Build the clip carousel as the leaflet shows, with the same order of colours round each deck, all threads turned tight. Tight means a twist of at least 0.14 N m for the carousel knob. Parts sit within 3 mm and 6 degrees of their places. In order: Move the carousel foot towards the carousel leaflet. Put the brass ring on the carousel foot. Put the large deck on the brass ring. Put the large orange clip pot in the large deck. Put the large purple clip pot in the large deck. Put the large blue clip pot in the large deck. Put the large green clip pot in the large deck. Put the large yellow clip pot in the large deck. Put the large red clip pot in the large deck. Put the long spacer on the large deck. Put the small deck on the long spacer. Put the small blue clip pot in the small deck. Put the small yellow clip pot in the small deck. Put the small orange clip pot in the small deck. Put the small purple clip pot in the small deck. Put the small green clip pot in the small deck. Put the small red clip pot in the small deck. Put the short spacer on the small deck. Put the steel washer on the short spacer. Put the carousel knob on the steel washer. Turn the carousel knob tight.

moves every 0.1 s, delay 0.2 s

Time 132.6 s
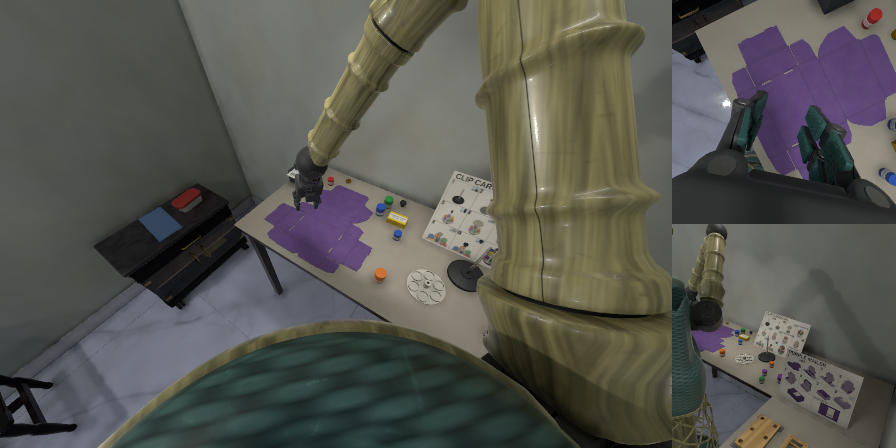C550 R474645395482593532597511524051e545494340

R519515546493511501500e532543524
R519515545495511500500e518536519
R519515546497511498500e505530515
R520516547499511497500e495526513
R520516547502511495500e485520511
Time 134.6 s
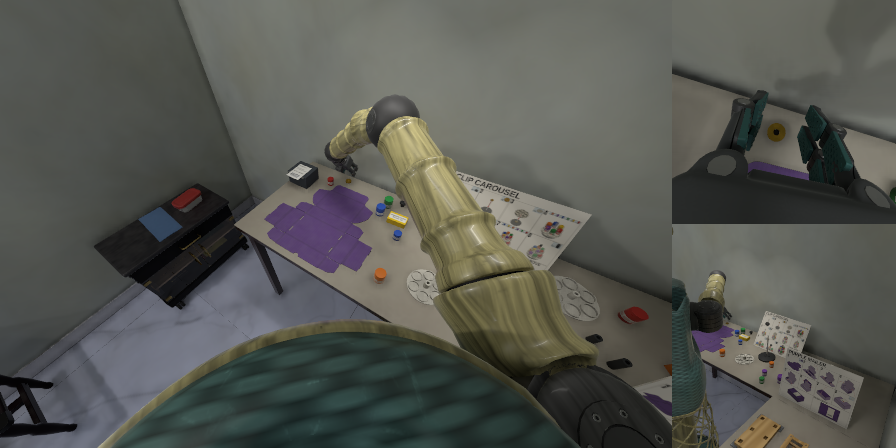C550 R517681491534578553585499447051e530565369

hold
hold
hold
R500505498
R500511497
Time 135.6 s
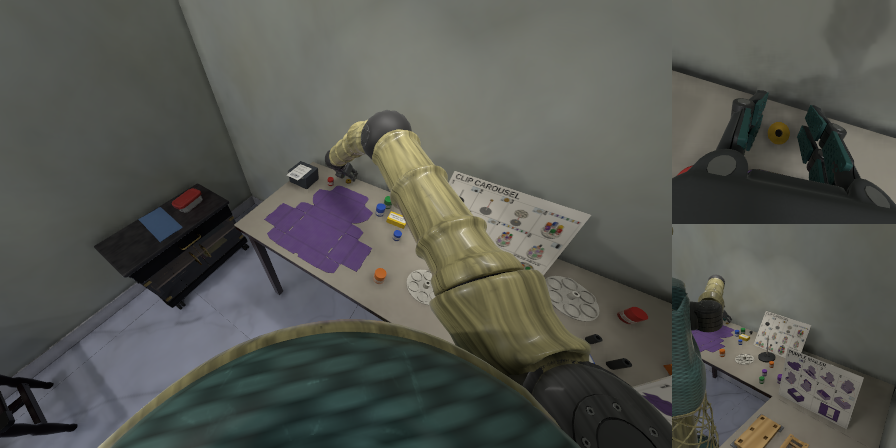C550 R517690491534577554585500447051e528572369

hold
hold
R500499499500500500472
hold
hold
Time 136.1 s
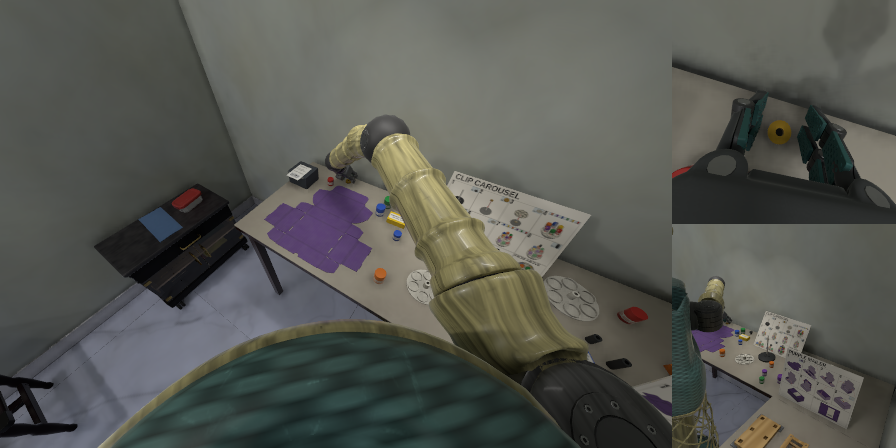C550 R517692491534577555585500447051e528574370

hold
hold
hold
R499490500
R499482497500500500504
R500478483
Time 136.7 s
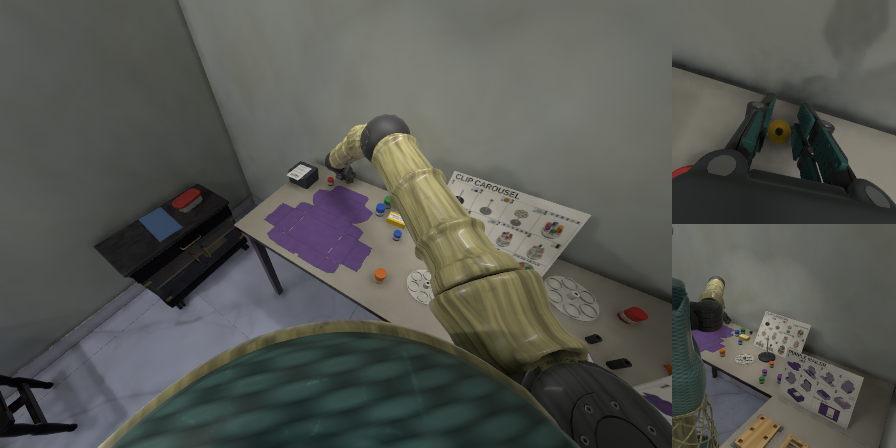C550 R517691491534577554585500447031e528574370

R503482466e490450491
R505485455e482447487
R506489450
R507491448
R509492448
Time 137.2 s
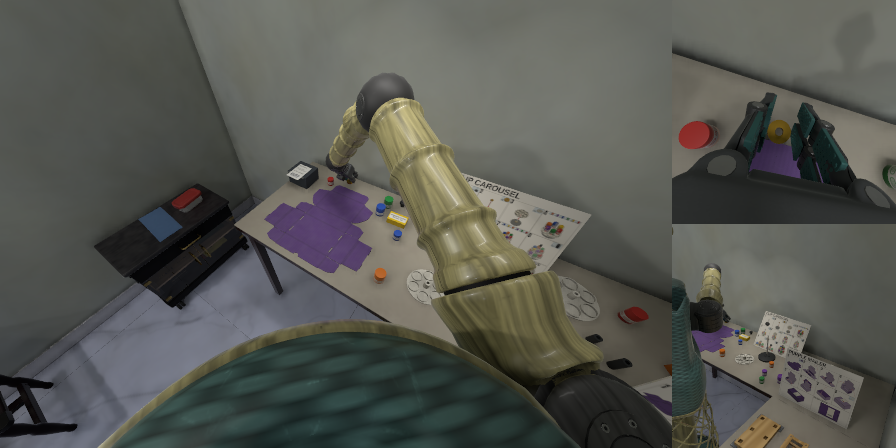C550 R518682476533576555585501448031e524553366

R509492447e470466479
R508492447e470469478
R508492448e492470485
R508493448e505470488
R509493448e504473488
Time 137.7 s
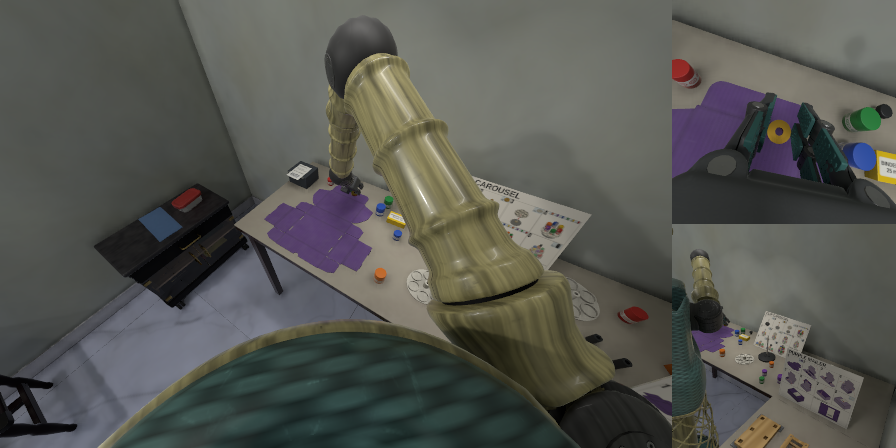C550 R523677445534576555585500448031e510528354

R508493448
R507492448
R507492448
R508493449
R508494450
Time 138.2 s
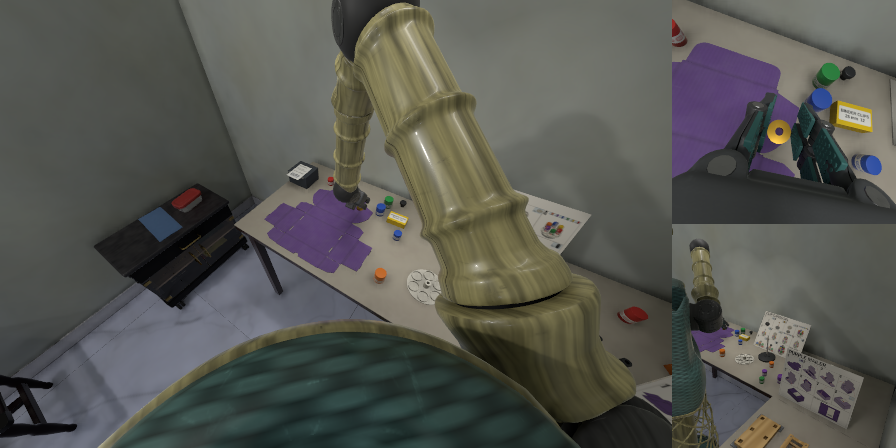C550 R527672417534576555585500447031e513514348

R507496454
R506499460
R504504472
R502507483
R501506492
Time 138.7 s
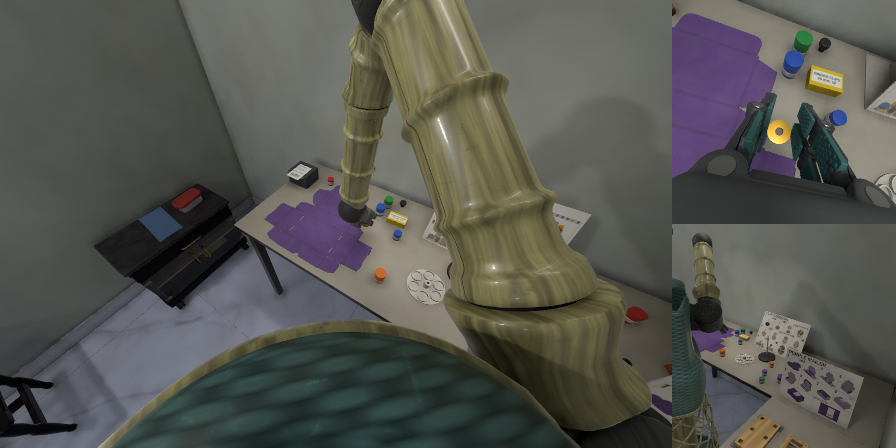C550 R531671395534577555585500447031e518508346

hold
hold
hold
B500500496
B500500485
B500500469
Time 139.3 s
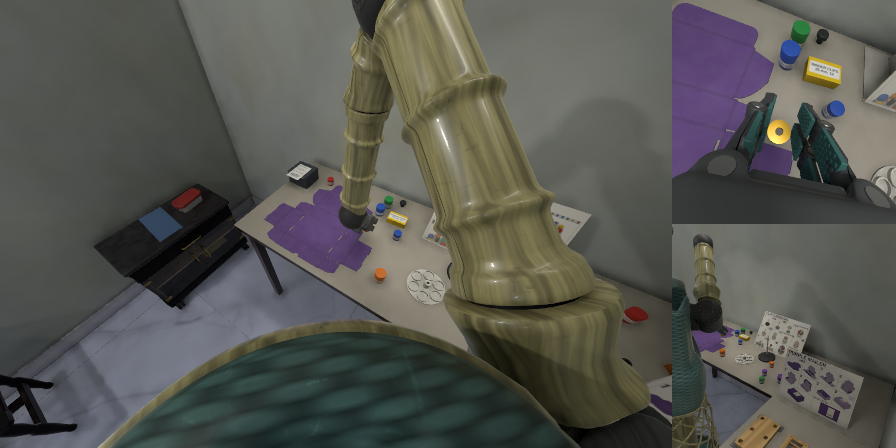C550 R531673392534577554585500447031e518509346

R502499499 B500500454
R503500499 B500500443
B500500435
B500500431
R500499499 B500500432
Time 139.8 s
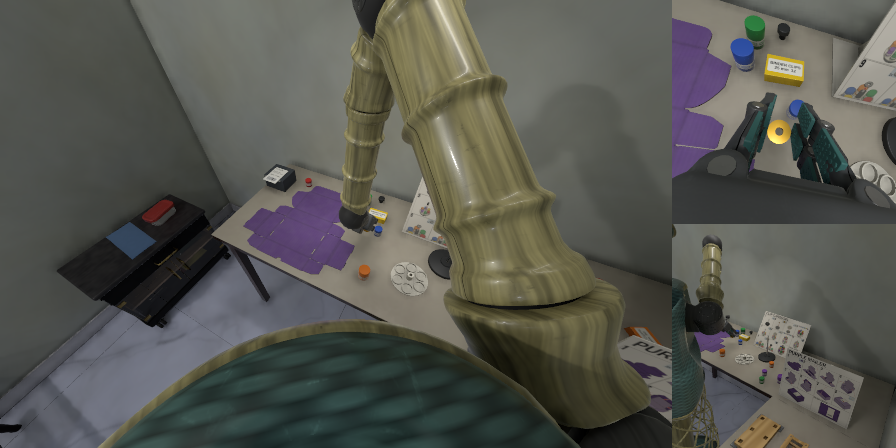C550 R531673392534577554585500447031e518509346

B500500438
B500500447
B500500460
R498499500 B500500475
B500500490
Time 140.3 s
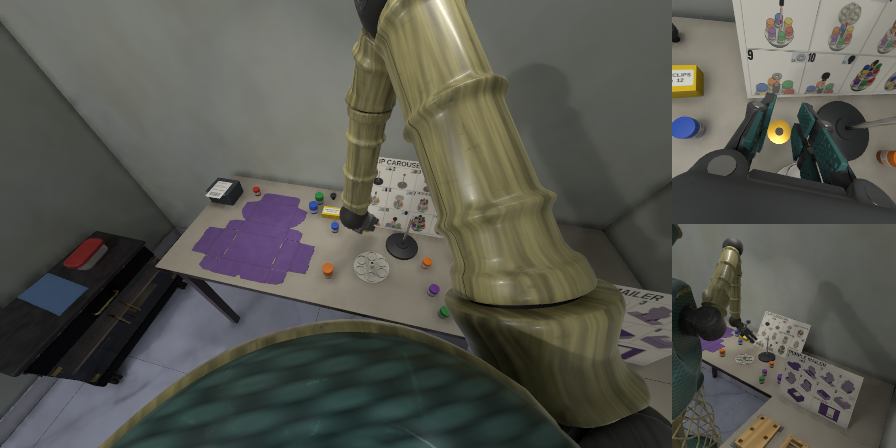C550 R532673392534577555585500447031e518509347

R497500501
hold
hold
hold
R500498500
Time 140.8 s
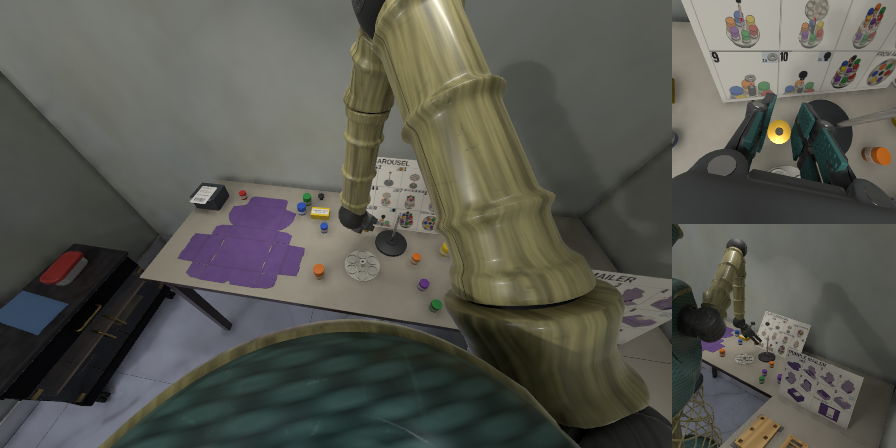C550 R531673392534577554585500447031e518509346

R501491499500498500500
R502481498500496500500
R505470497500491500500
R509463495500487500500
R511459495500485500500
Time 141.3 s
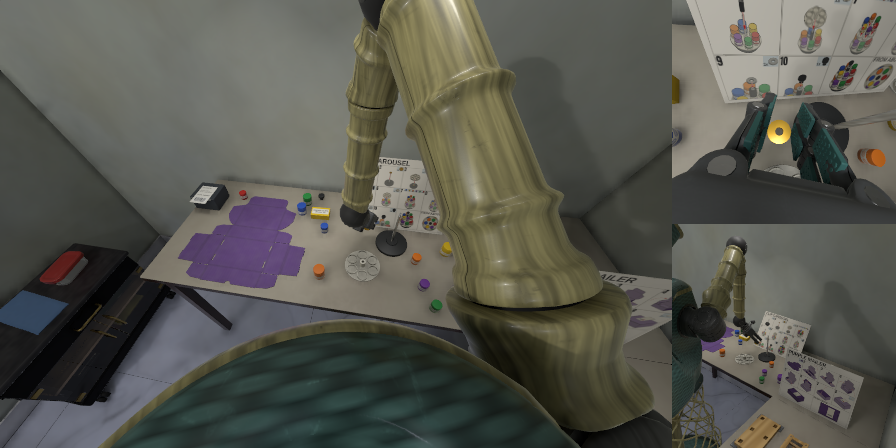C550 R532669392532577556586500450031e520505344

R511458495500483500500
R510459495500482500500
R510462495500482500500
R509469495500485500500
R508479496500488500500
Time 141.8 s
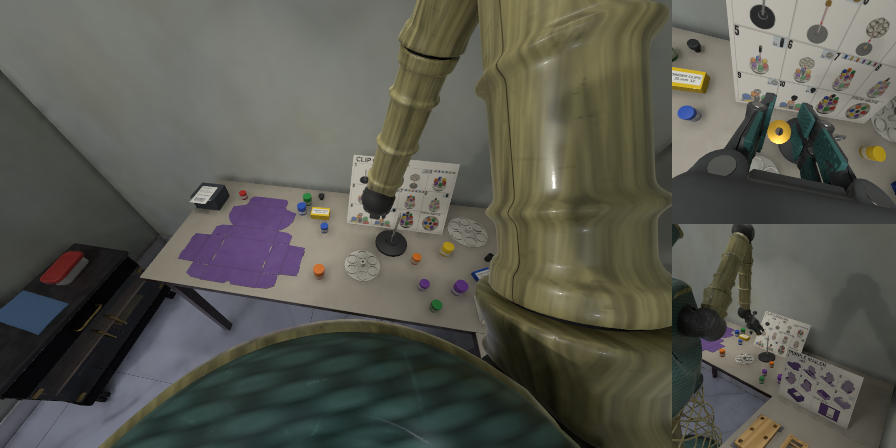C550 R537645389513577563598499481031e545482328

R504496498500493500500
R501508500
R500509501
R500503501
R499499499
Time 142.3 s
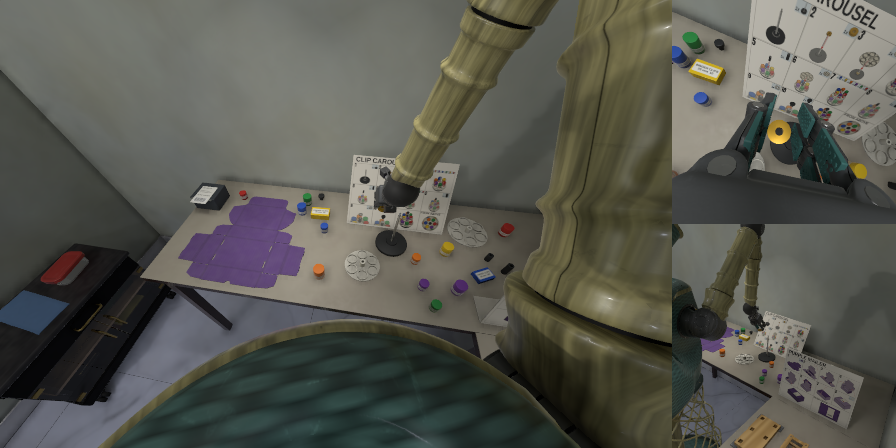C550 R540640388503577564600500495031e556480326

R499499499500499500500
hold
hold
hold
hold
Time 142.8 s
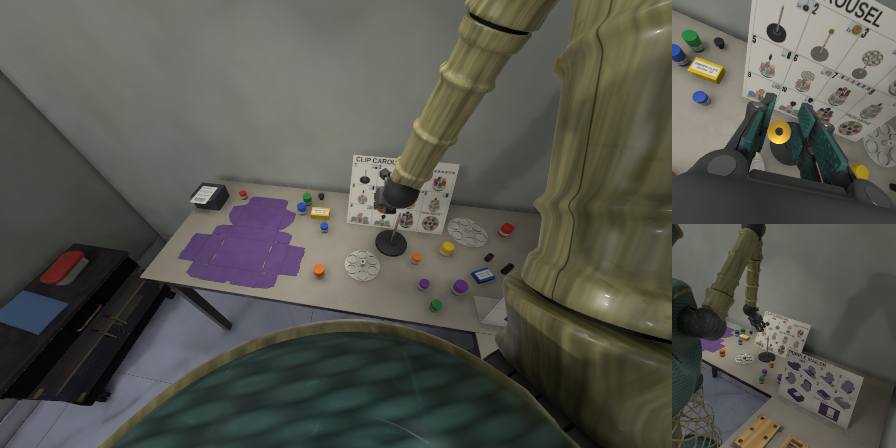C550 R540640388503577564600500496031e556480326

R506499500
R514499500
R521499500
R525499499
R525499499
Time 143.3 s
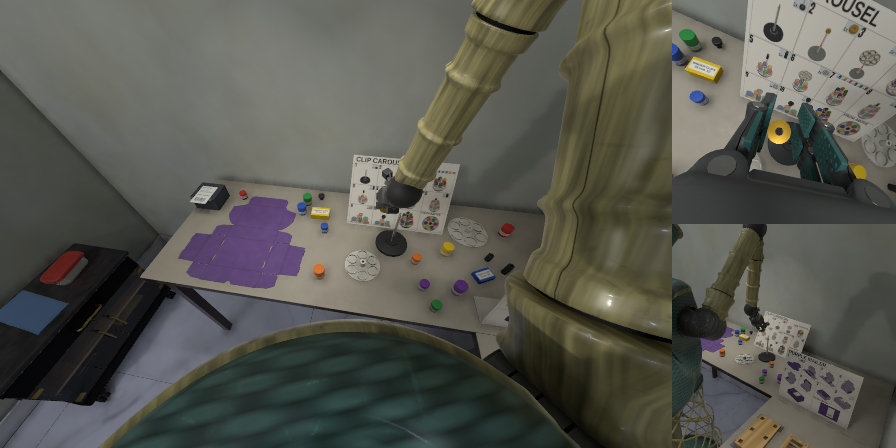C550 R543640388503577564600499496031e560480326

R524499500
R519499500
R513499500
R507499500
hold
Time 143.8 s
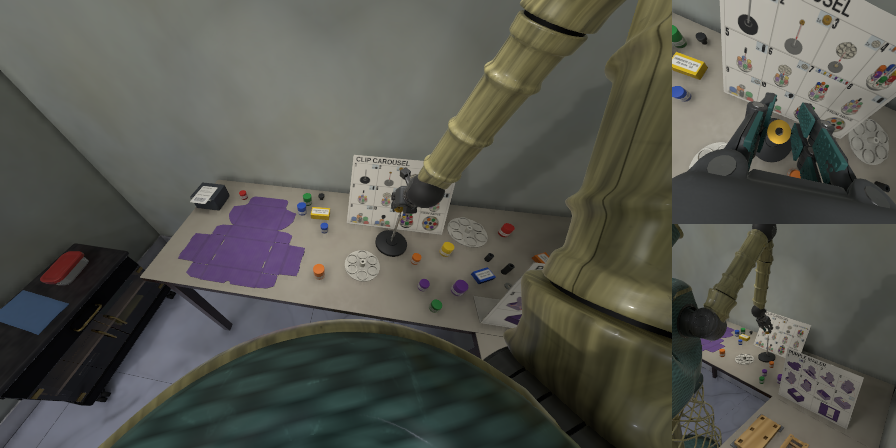C550 R556640388502577564600500496031e573480324

hold
hold
R499500499
hold
hold
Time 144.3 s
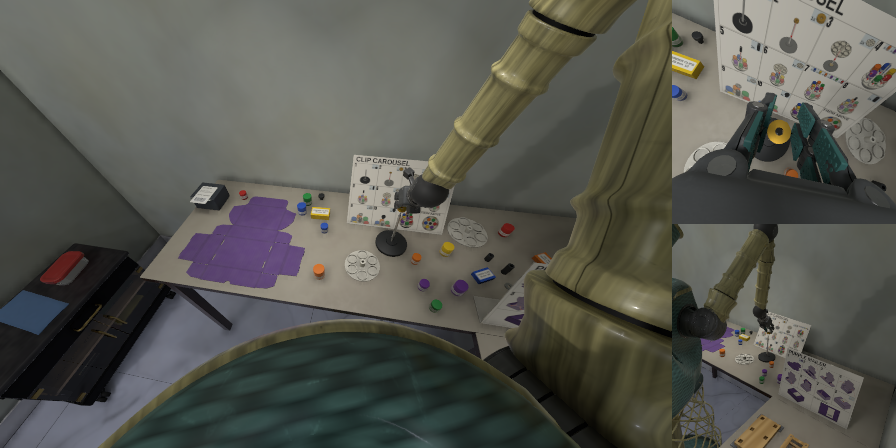C550 R558640388503577564600500496031e574480323

hold
R499506500
R499512500e508511511
R499512500e508512511
R500510499e505509509
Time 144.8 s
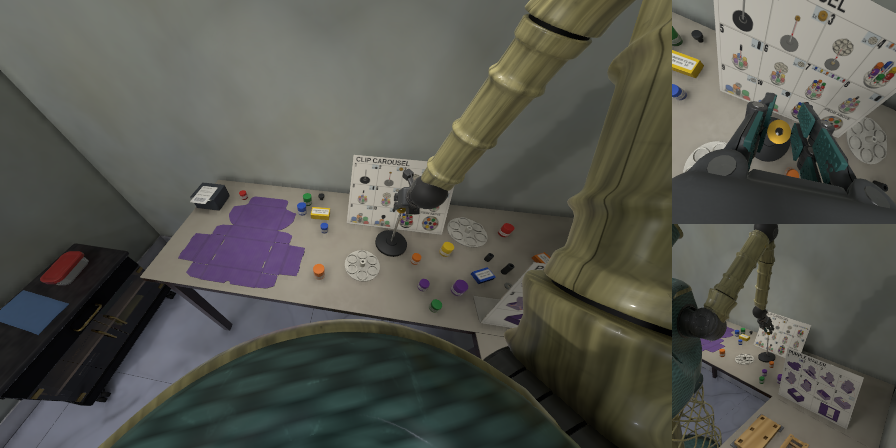C550 R557642388503577564600499496031e574481324

R500508499e503508508
R499508499e502508508
R499508500e501507507
R500507500e501507506
Re502505504
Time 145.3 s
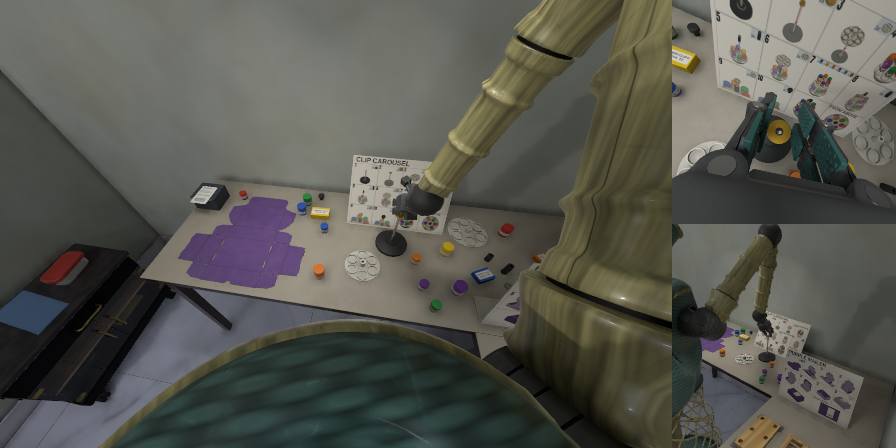C550 R557648388503577564600499496031e577487330

R499502500
hold
hold
R499510500
R499519500
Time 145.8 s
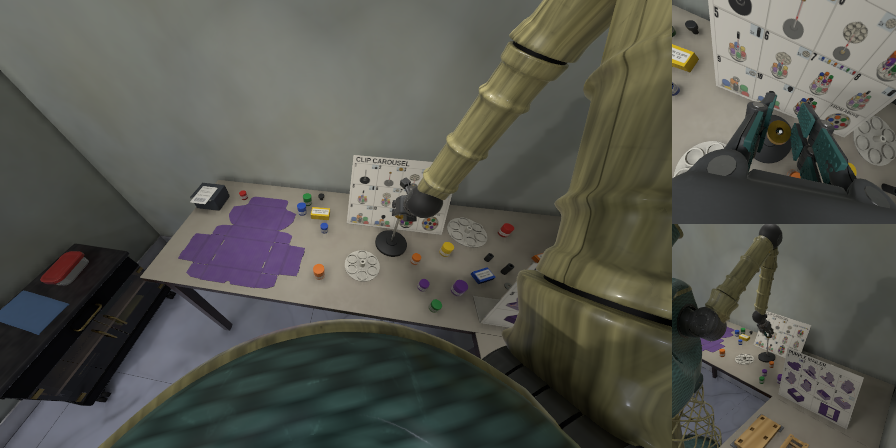C550 R557649388503577564600499496031e577488331

R500527501
R500528501500500501500
R499527500
R499527500
R499528500
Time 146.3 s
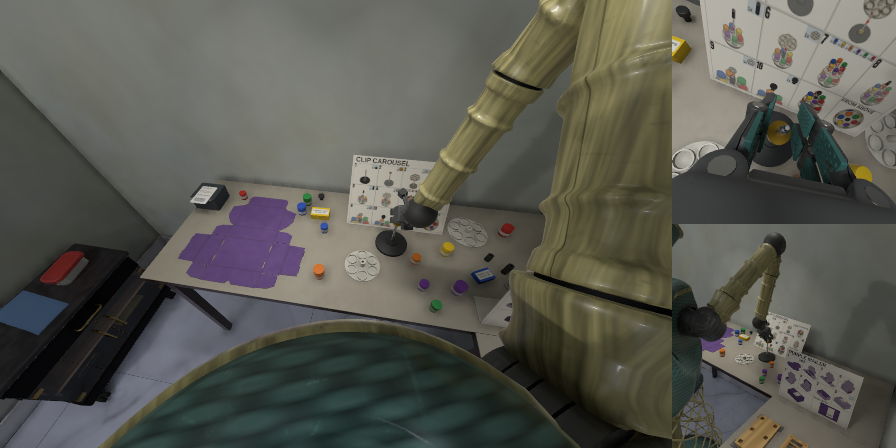C550 R557660388502577564600500496030e579497339

R499528500
R500527500
R500527500
R499526499
R499524500
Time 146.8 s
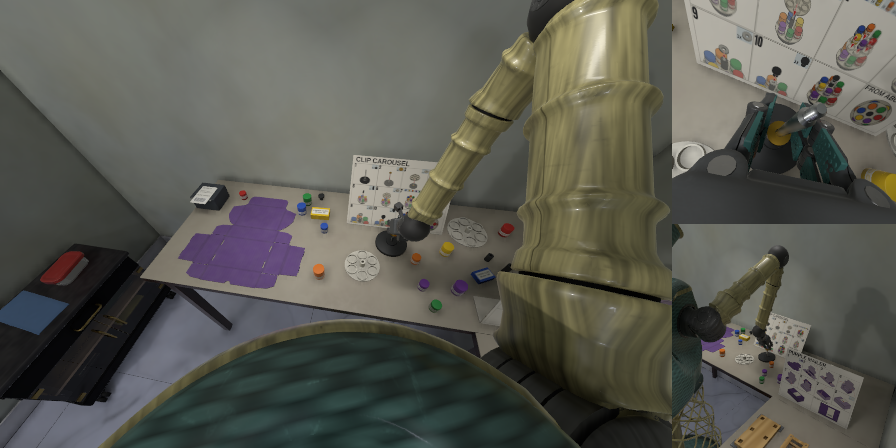C550 R557677388502577564600500496030e581516352

R499518500
R500511500
R500505499
hold
hold
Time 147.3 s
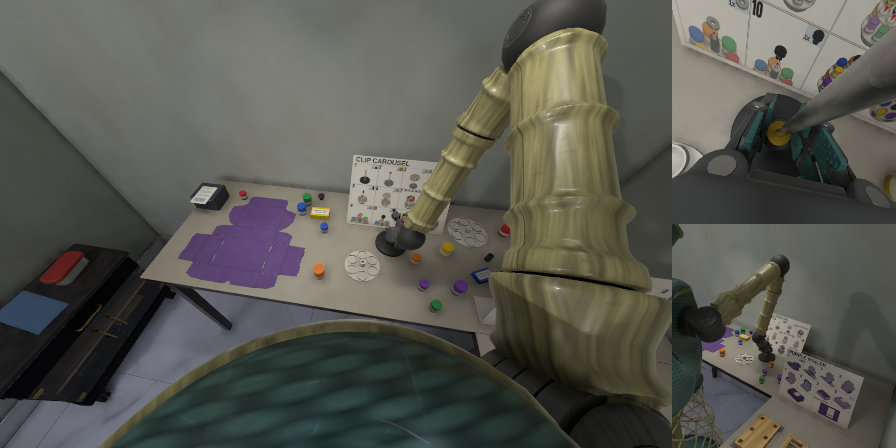C550 R557686388502577564600500496030e581524356

R499499500
R499499500500500500513
hold
hold
hold
hold
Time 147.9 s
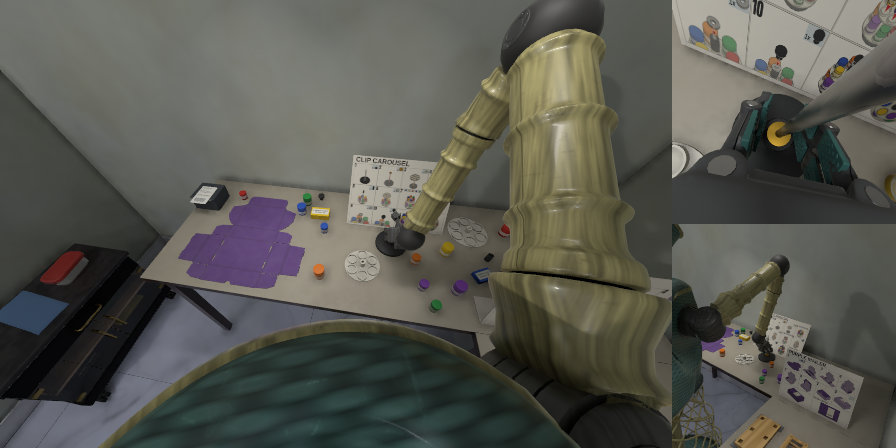C550 R557686388502576564600500496043e581524356

hold
R500495491
R499490482
R499487476
R501486473
R510484475
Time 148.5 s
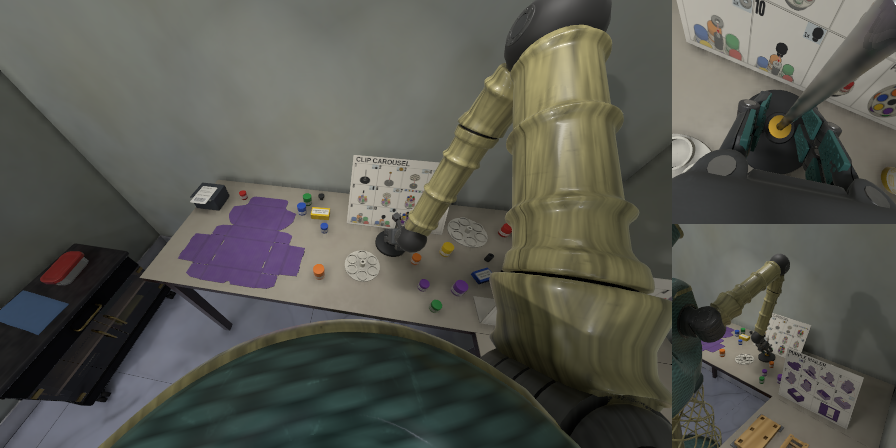C550 R557684384502577564600500496043e581523355

R522482479
R536488478e539489480
R546494478e548495478
R552497486e549496475
R553498495
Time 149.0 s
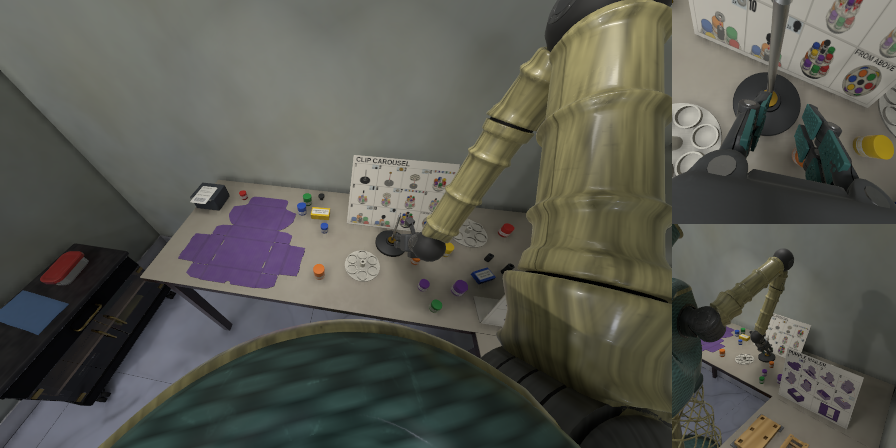C550 R567676371502576564600500496043e592515348

R553498505
R551497514
R550497522
R549497526
R547497529
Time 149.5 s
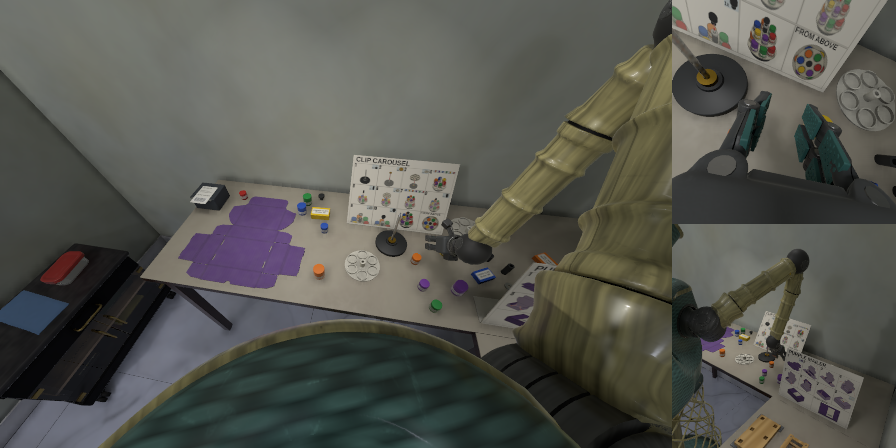C550 R598674371502577564600501496043e619512331

R545496531
R543496532
R543497532
R543497531501499500500
R542498530e529515481
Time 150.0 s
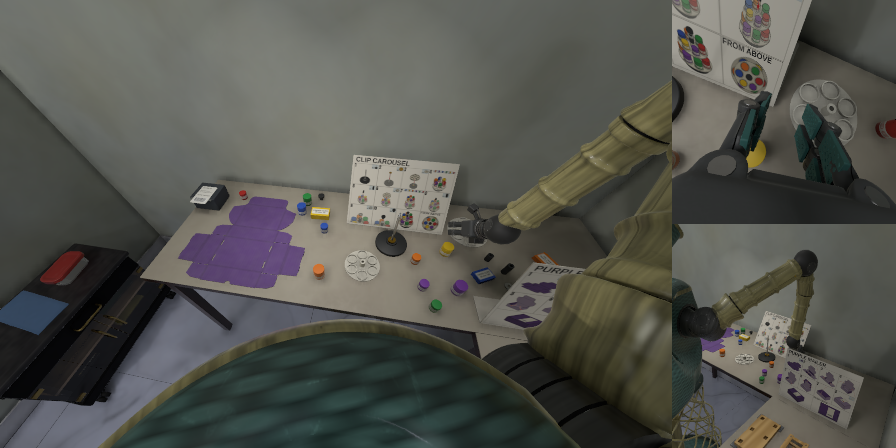C550 R623673388502577564600500496043e631513321

R539502526e525518486
R532505523e521520491
R518510514e513518498
R506513505e505515505
R500509500e501508505
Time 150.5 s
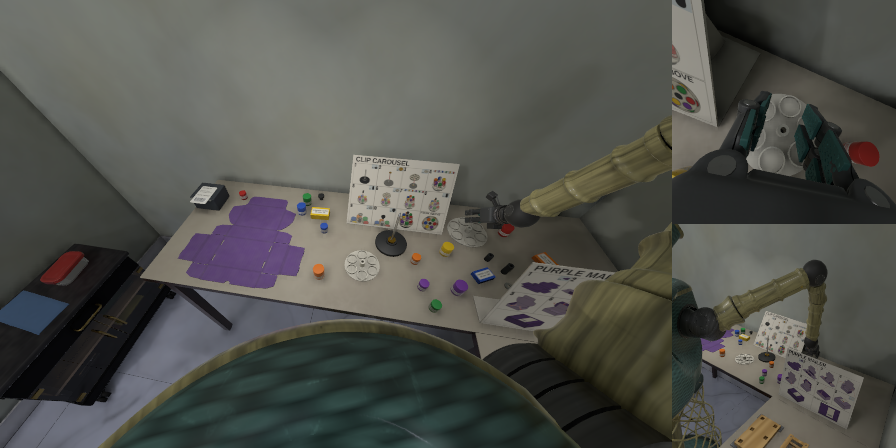C550 R644674402501576565600501498043e644523313

R498502499e500502502
Re500500500
hold
hold
hold
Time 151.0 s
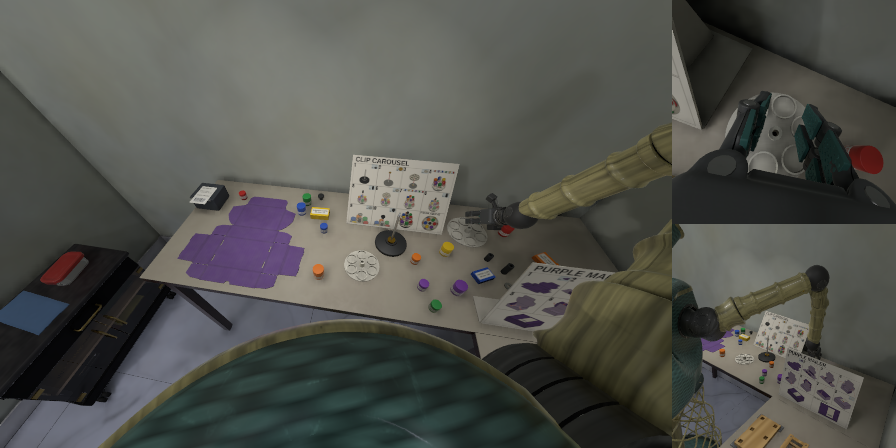C550 R644678403501576565600501497043e644524315

hold
hold
R499507500
R499515501
R499520500
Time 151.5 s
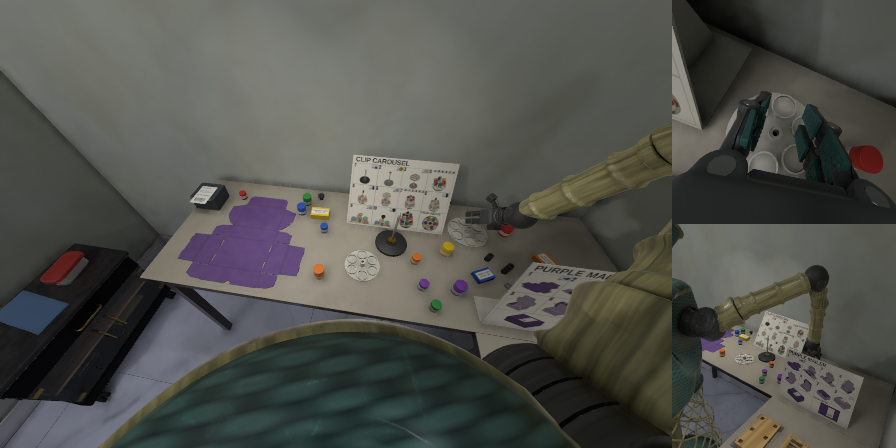C550 R645678403501576565600501497043e645525315

R499520500
R500516499
R500510499
hold
R498500499
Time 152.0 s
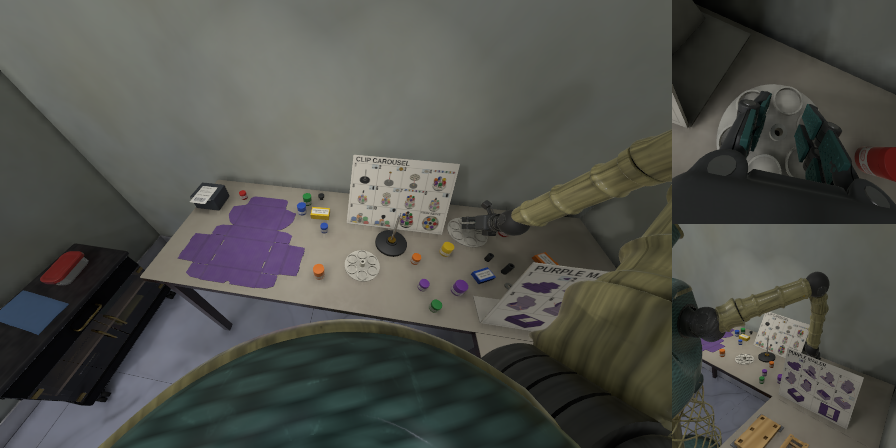C550 R645688403501576565600501497043e646533318

hold
R499499499500500499460
R500499500500500500460
R500500500500500500462
hold
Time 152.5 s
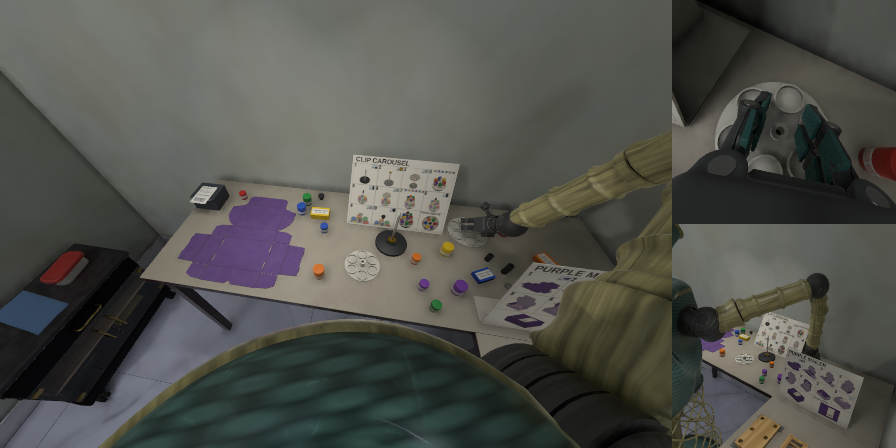C550 R645689403502576565600500497037e646534320

hold
hold
R500490499
R501478499
R503464500
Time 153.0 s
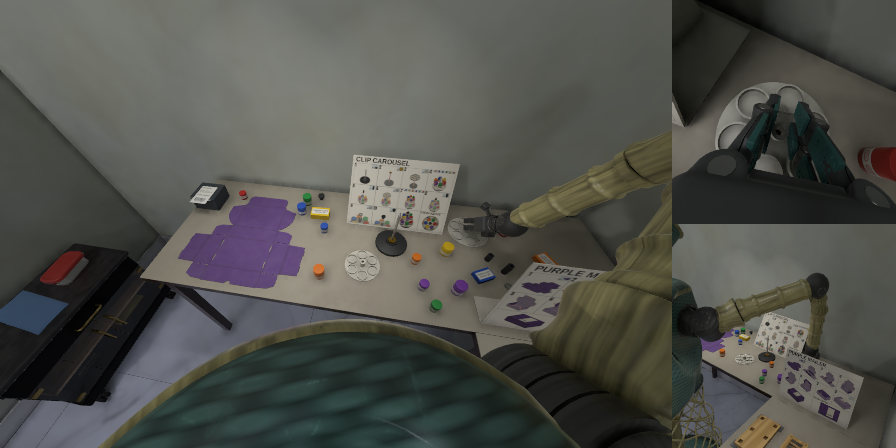C550 R645688403502576565600500497021e646532319

R505454499
R500447497
R493445496
R484446495
R476448495
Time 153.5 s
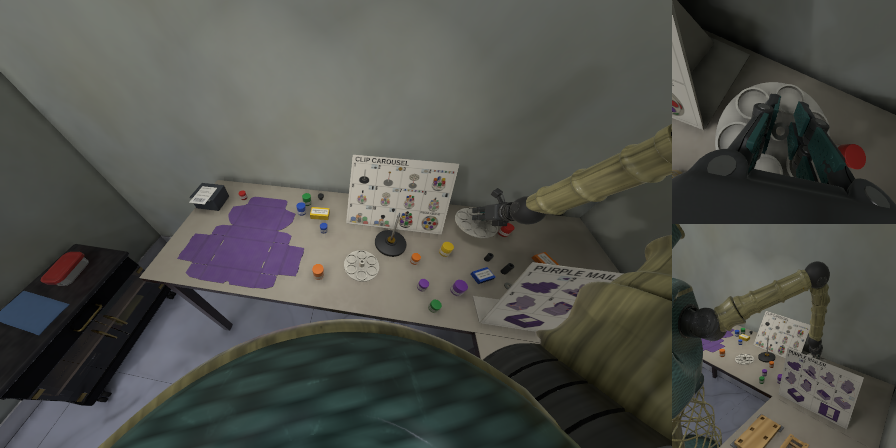C550 R645666402501576565600500497021e640513308

R468452494
R464456493
R460460493499500500500
R456465493
R454470494
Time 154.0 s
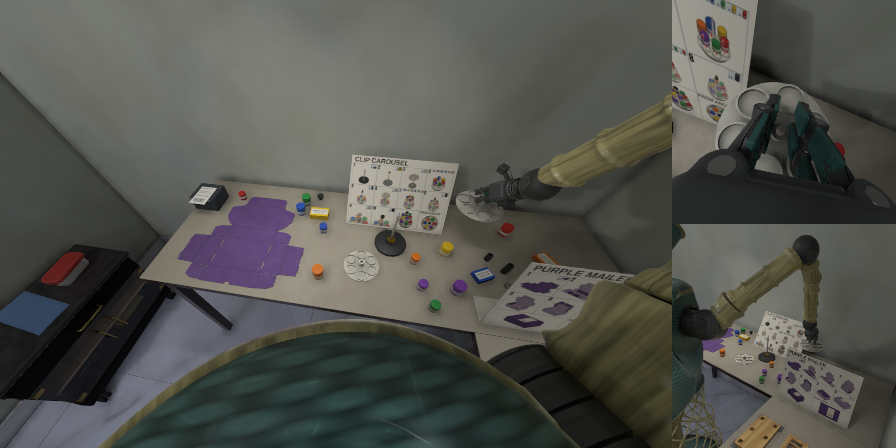C550 R632642399502576565600500497021e626493302

R454475494
R452483492
R447490491
R443496491
R444501492500500500500
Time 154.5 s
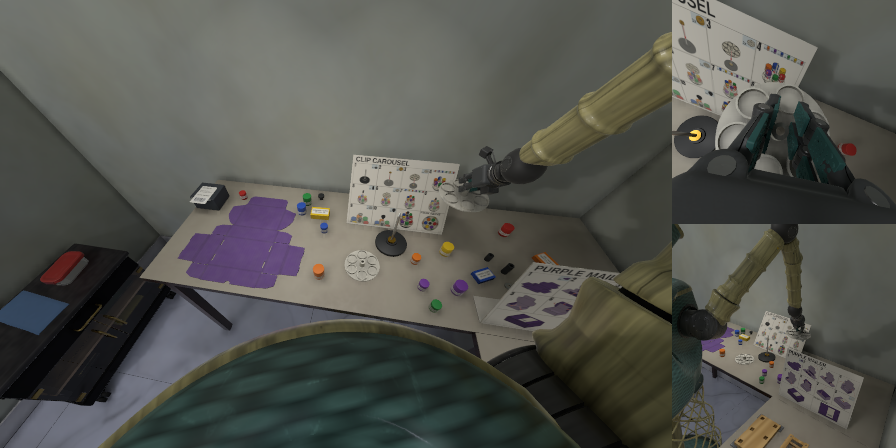C550 R606627395502577564600500497021e598474303

R446506492
R447508491
R447510491
R449511491e453504516
R455513493e459507516
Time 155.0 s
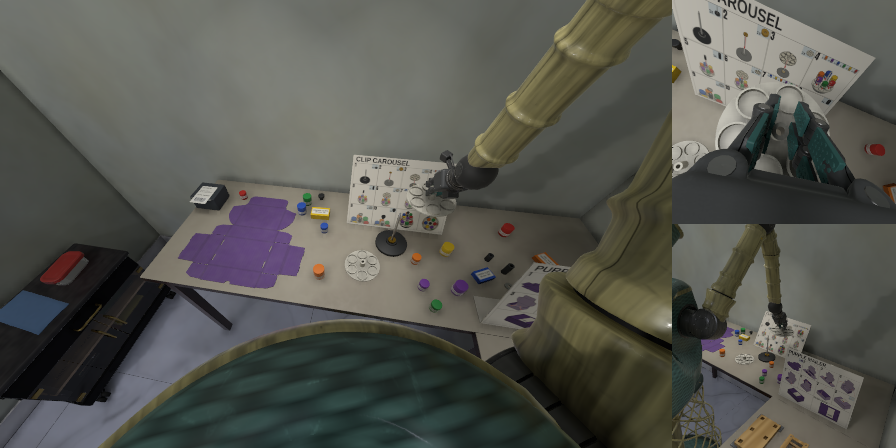C550 R579628391502576565600500496021e574471311

R464516494e466509516
R480517497e481512516
R493515499e495511515
R499509499e502507509
R501503499e502502503
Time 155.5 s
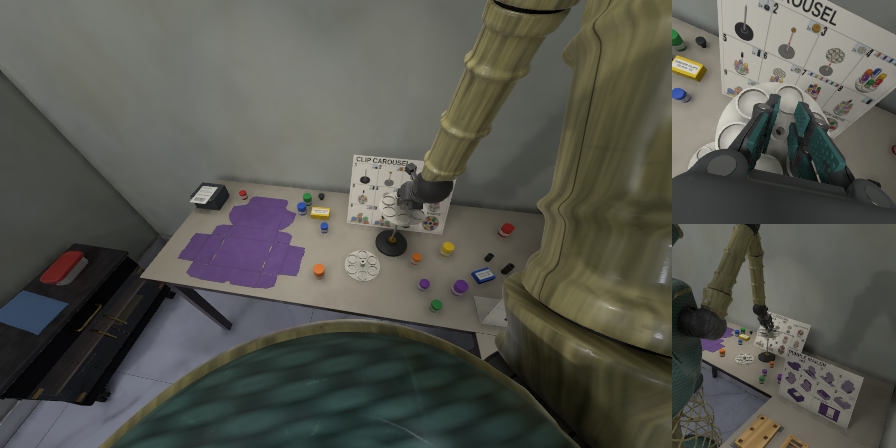C550 R558636388503576565600500496021e552476321

Re501500500
hold
hold
hold
hold
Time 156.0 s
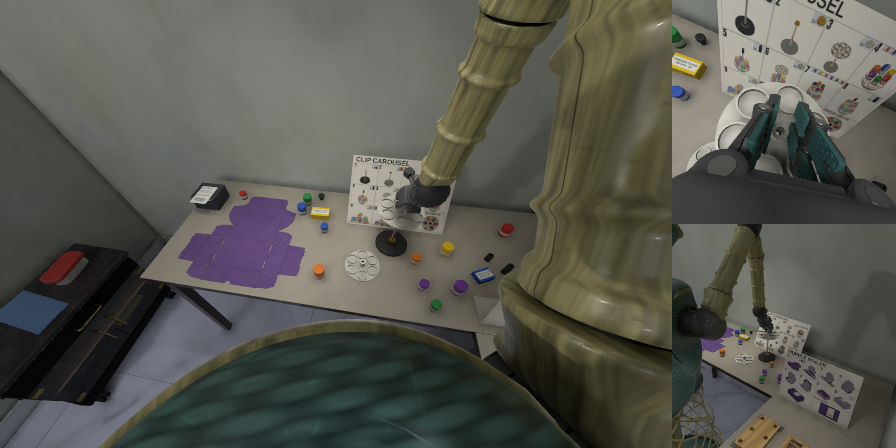C550 R557639388502576565600500497021e553478323

hold
R500504500
R500510500
R500511501
R499510501
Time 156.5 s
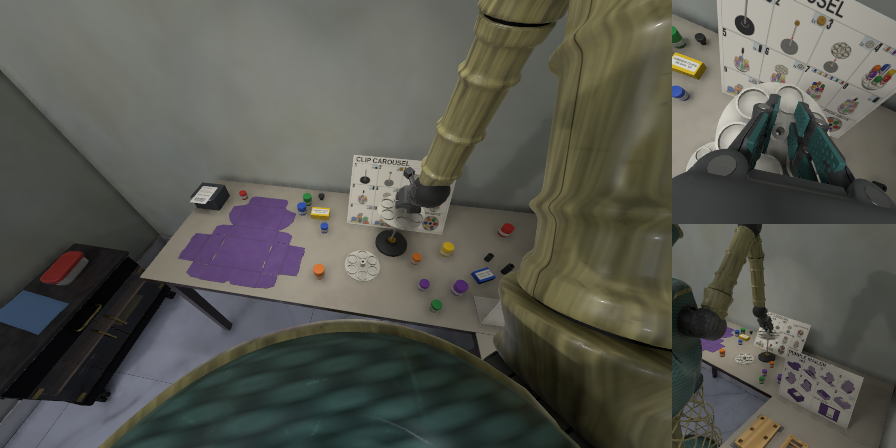C550 R557640388502576564600500497021e553478324

R499509499
R500507499
R500505500
hold
hold
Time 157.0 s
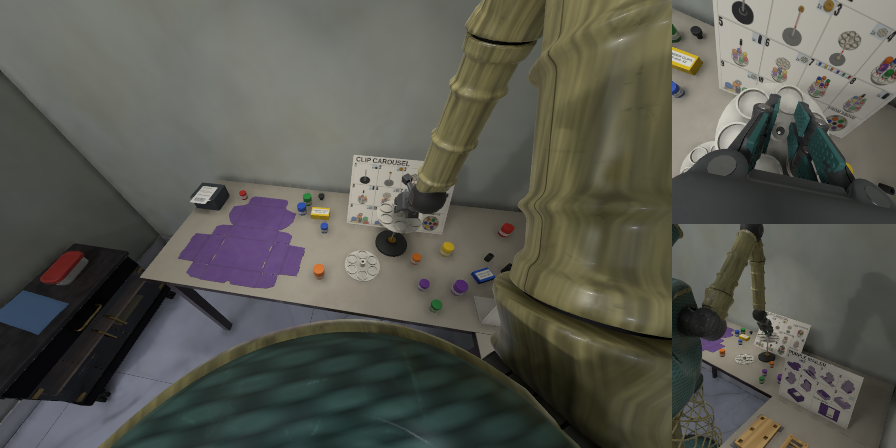C550 R557645388502576564600500497021e552483329

hold
R499508500
R500517500
R500523500
R499525500
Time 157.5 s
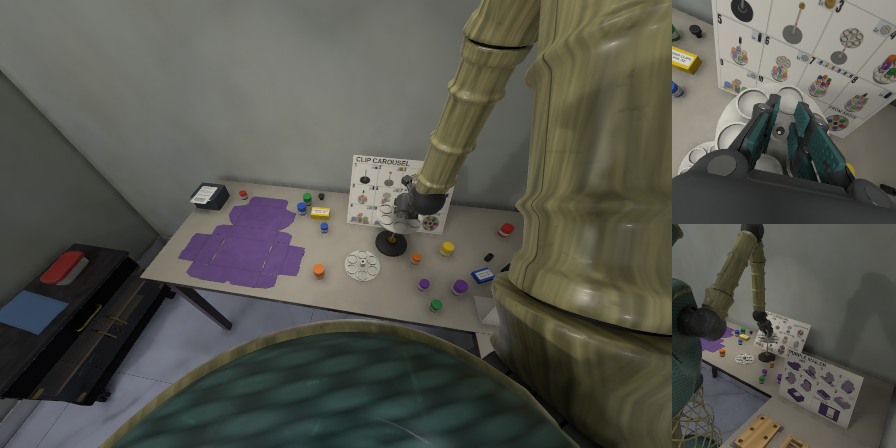C550 R557647388502576564600500497021e552485332

R499527501
R500527500
R500527500
R500526500
R499526500
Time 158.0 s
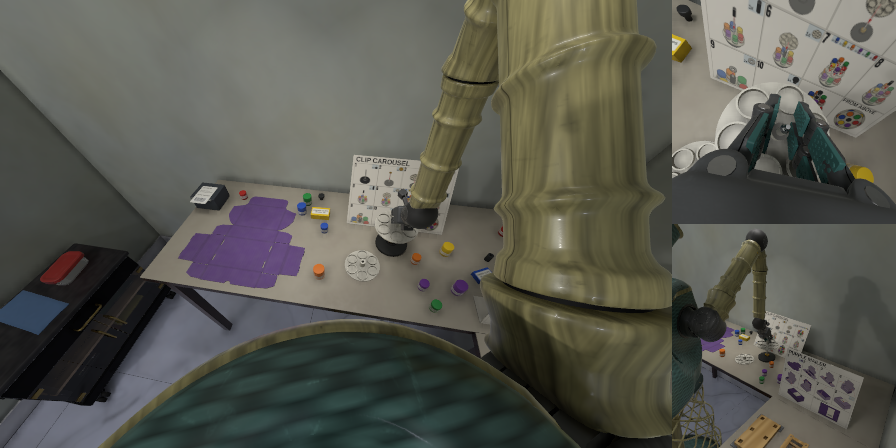C550 R557663388502576565600500497021e552500345

R500526500
R500525500
R500522500
R499516500
R499509500
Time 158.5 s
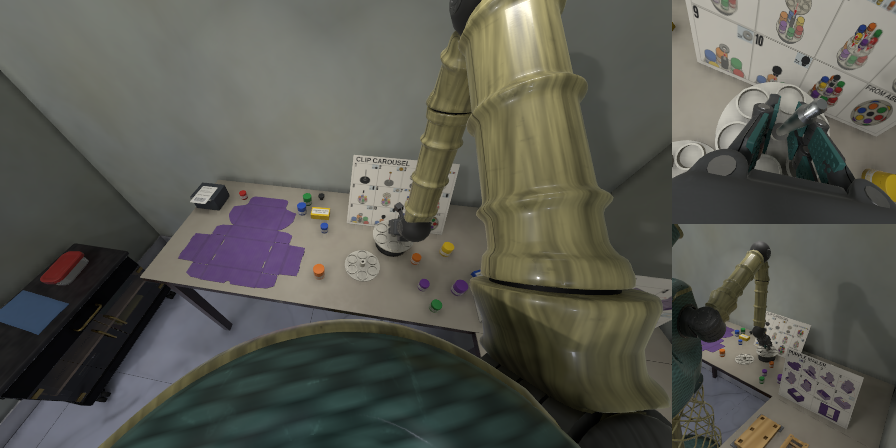C550 R557677388502576565600500497021e552514354

R500504500
hold
hold
hold
R499500500500500500513
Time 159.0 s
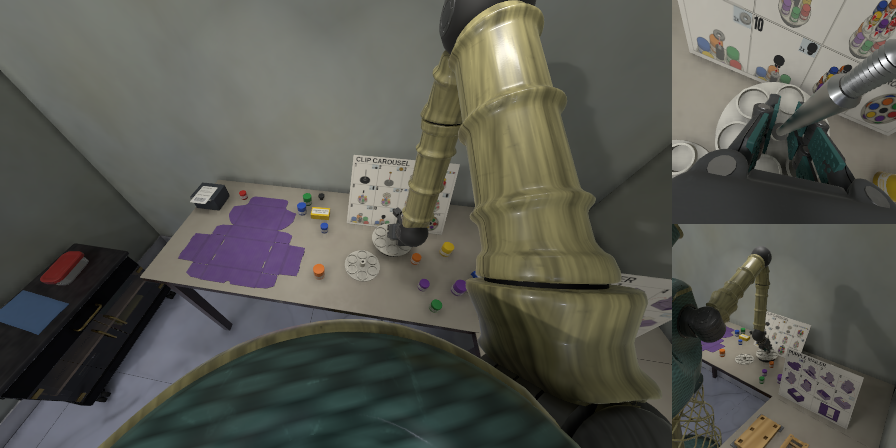C550 R557681388502576564600500497021e552517356

hold
hold
hold
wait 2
R500494493
R500488485
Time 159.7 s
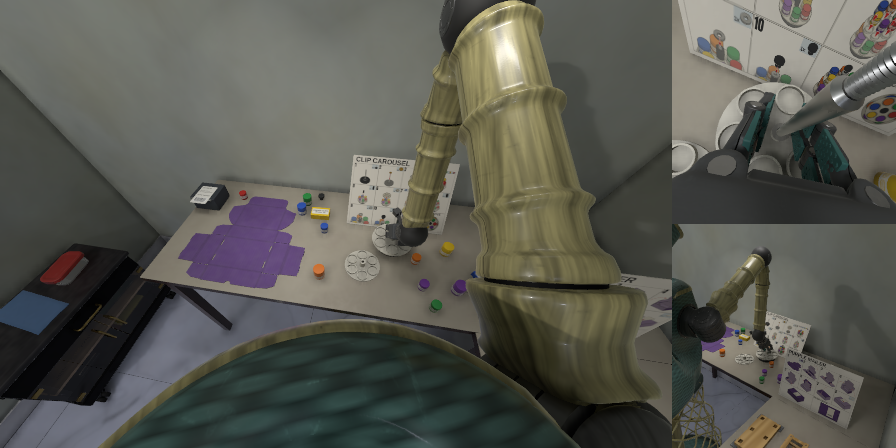C550 R557681388502576564600500497034e552517356

R499483480
R498481478
R496480480499499499500
R492481482498497499528
R481486484495493498500
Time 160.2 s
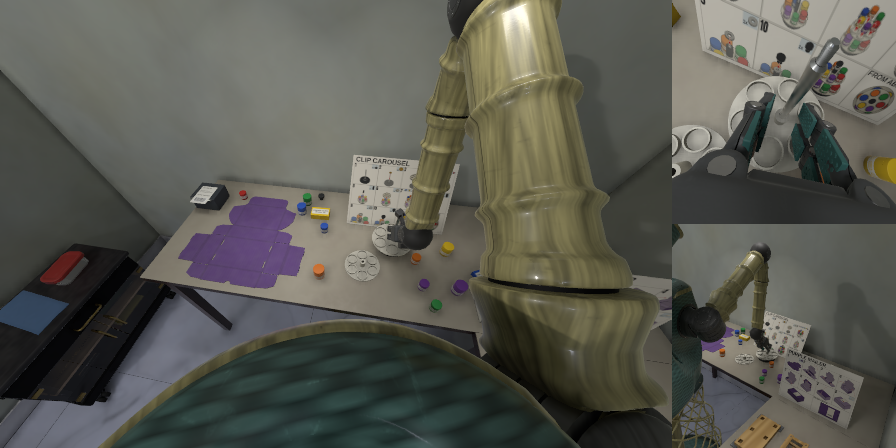C550 R557673379502577564600500497034e551508351

R471493485492489496500
R465497485491486495500
R463499485491486495500
R464500485490486495500
R465501484490486495500
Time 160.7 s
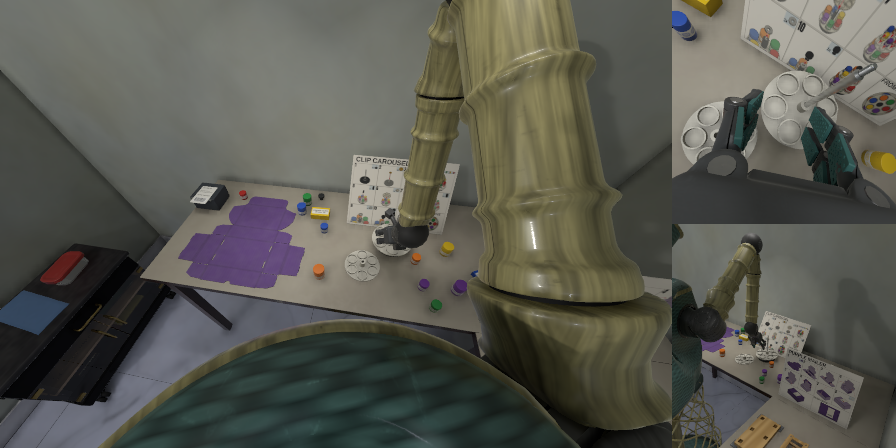C550 R544668370496584554599494516062e536499343

R464501484490485495500
R464501485490486496500
R464501485490486496500
R465501485490486495500
R465501485490485495500
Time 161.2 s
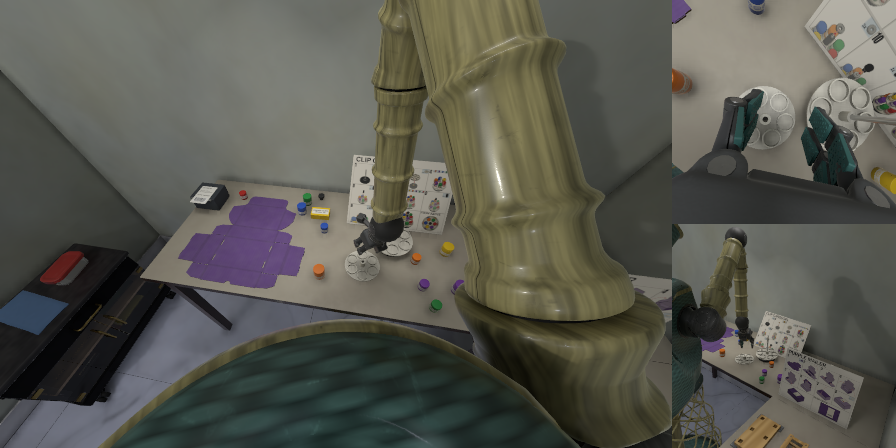C550 R526669362493592538591491540062e522496337

R464501485490485496500
R465501485490486496500
R465501485490486496500
R464502485491486496500
R465504485491486496500
